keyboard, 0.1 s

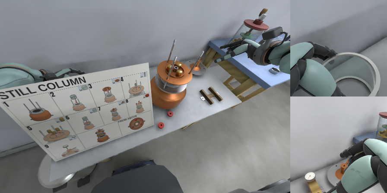R 317 202 356, -56 70 44, 53 -10 84, 60, tips 13 -10 103, 13 89 104, 5 36 63. L -278 383 322, 57 82 9, 16 0 -99, 81, tips 14 15 101, 19 -92 103, 4 -90 105. Base. Head -14 37. Camera 455, 7 83 55, 100 -8 0

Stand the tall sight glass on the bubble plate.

L> a3 r11 s1 x3
